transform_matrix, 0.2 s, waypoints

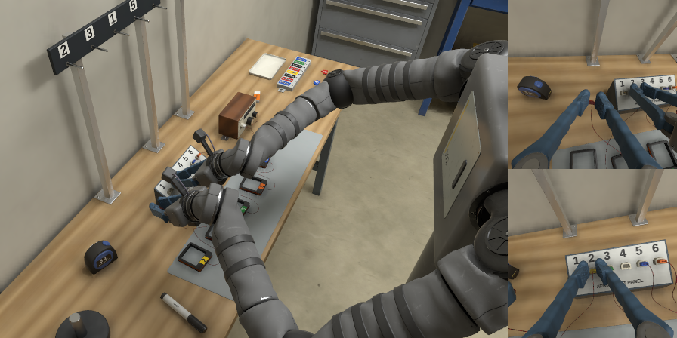R 706 -101 86, 77 -10 -63, -13 -99 0, 12. L 697 31 123, 72 -32 -61, -40 -91 0, 10. Camera 321 673 960, 16 -70 -70, -96 -27 5
right matrix: 0.626 -0.133 0.769 0.706 -0.088 -0.991 -0.100 -0.101 0.775 -0.004 -0.632 0.086; gripper: 0.012
left matrix: 0.559 -0.404 0.724 0.697 -0.250 -0.915 -0.318 0.031 0.791 -0.003 -0.612 0.123; gripper: 0.010

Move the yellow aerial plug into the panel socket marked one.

right matrix: 0.626 -0.133 0.769 0.705 -0.087 -0.991 -0.100 -0.101 0.775 -0.005 -0.632 0.087; gripper: 0.000
left gripper: 0.000
